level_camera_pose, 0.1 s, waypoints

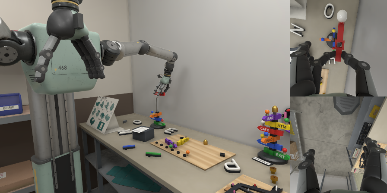R -181 -1 471, 0 100 0, 63 0 78, 126, tips 0 -75 145, 23 74 147, 0 74 147, -23 74 147. L 144 182 1582, -21 94 27, 77 -1 63, 8, tips 0 14 144, 23 -77 145, 0 -12 146, -23 -78 145. Base. Camera 485, -1 13 99, 100 4 0
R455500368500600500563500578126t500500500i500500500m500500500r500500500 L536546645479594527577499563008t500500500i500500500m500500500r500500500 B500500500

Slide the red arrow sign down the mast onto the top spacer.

L530546645479594527577499563000t500470481i500500499m500546464
